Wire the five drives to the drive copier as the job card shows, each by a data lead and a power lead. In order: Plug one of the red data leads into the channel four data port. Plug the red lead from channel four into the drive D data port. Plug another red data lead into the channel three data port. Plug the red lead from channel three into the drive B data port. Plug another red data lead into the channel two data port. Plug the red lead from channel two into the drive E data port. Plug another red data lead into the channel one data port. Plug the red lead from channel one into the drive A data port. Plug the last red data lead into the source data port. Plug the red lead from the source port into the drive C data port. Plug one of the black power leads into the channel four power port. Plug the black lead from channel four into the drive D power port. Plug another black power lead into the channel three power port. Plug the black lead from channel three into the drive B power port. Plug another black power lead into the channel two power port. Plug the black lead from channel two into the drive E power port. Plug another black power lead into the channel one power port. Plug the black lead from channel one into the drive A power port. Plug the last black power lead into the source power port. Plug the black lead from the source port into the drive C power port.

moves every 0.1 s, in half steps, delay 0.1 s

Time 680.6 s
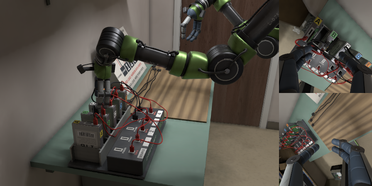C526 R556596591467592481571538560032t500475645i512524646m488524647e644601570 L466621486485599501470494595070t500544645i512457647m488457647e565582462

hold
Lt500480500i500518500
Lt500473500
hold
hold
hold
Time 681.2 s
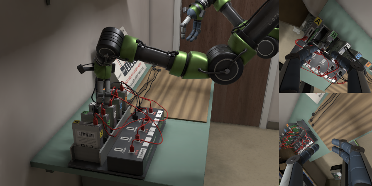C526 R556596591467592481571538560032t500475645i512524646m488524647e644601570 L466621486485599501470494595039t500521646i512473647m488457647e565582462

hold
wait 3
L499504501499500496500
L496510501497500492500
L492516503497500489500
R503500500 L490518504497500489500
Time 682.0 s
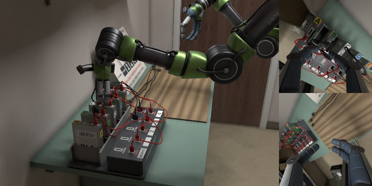C526 R556596591467592481571538560032t500475645i512524646m488524647e644601570 L466622486487599501469495595034t500517645i512475647m488457647e564581462

L494520503
L499518501
L503518500
L503518500
L503518500
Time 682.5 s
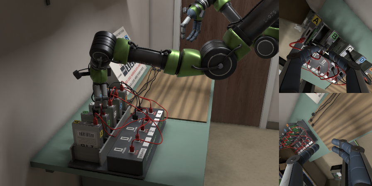C526 R556596591467592481571538560032t500475645i512524646m488524647e644601570 L464626486492600499469498595034t500517645i512475647m488457647e560579463

L501518499
L500516500500500500500
L500514500
L499512501
L499508501
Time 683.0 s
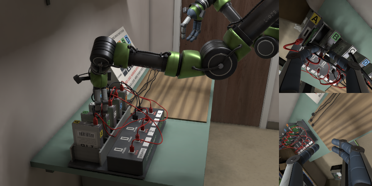C526 R556596591467592481571538560032t500475645i512524646m488524647e644601570 L464630486492600499469498595034t500517645i512475647m488457647e560579463

L500506500
hold
hold
hold
L503498500t500490500i500509500
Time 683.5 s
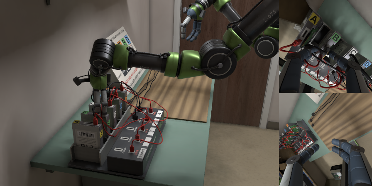C526 R556596591467592481571538560032t500475645i512524646m488524647e644601570 L463631486492600499469498595034t500517645i512475647m488457647e560578463

Lt500477492i500525492
Li500527489
Lt500482490i500523488
Lt500477485i500525486
Lt500473481i500525486
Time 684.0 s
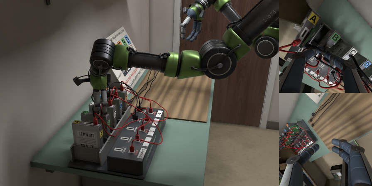C526 R556596591467592481571538560032t500475645i512524646m488524647e644601570 L463631487492600499469498595015t500504643i512489644m488457647e560578463

hold
Li500525485
Lt500476483i500526485
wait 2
L506498500497500506500
L509502506496500513500
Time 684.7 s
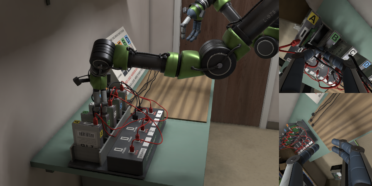C526 R556596591467592481571538560032t500475645i512524646m488524647e644601570 L463632487492600499469498595013t500502642i512488644m488457647e560579463

L509506506493500518500
L510508504493500521500
L509512503497500520500
L507514501500500520500
L507518498503500517500
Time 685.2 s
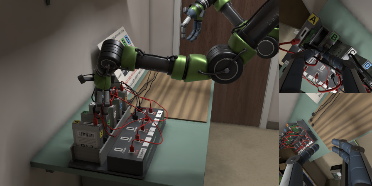C526 R557596591467592481571538560032t500475645i512524646m488524647e644601570 L464632487479598496469497595012t500501640i512486643m488457647e568584464

L507520498504500513500
L507520498
L506522497
hold
hold
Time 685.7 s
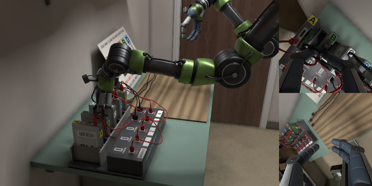C526 R557596591467592481571538560032t500475645i512524646m488524647e644601570 L464633488471596498469493595011t500499639i512485643m488457647e571586463

L506520497
hold
L506520497
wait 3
R497498494
hold
hold
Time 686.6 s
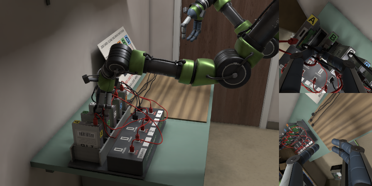C526 R557596591467592481571538560032t500475645i512524646m488524647e644601570 L464633488471596498469493595011t500499639i512485644m488457647e571586463

hold
hold
L504520499497500492500
L503520500496500487500
L501520501493500482500
L501520501493500482500
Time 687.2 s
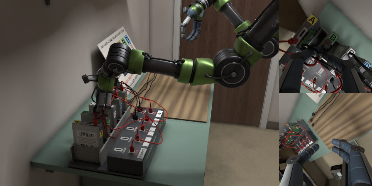C526 R557595591467592481571538560032t500475645i512524646m488524647e644601570 L464633488474596496469496595011t500498639i512484644m488457647e569585464

R499500499
hold
L506520497500500494500
hold
hold
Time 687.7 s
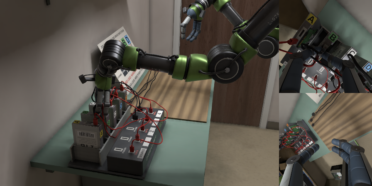C526 R556596591467592481571538560032t500475645i512524646m488524647e644601570 L463633488480598493469500595010t500497638i512484644m488457647e566583465

hold
L506512497
L506504497
L506496497
L506490497
hold
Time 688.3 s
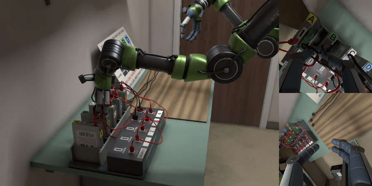C526 R556596591467592481571538560032t500475645i512524646m488524647e644601570 L463633488481598493469501595010t500498639i512484644m488457647e566583465

hold
hold
L504494499
hold
hold
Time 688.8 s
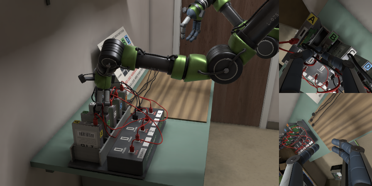C526 R556596591467592481571538560032t500475645i512524646m488524647e644601570 L464632488481598493469500595010t500498639i512484644m488457647e566583465

hold
R503500500
R504500501
hold
hold
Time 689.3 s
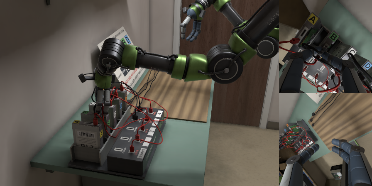C526 R556596591467592481571538560032t500475645i512524646m488524647e644601570 L464632488481598493469501595010t500497639i512484644m488457647e566583465

hold
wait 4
L503492500
L503486500
L503482500
L503480500
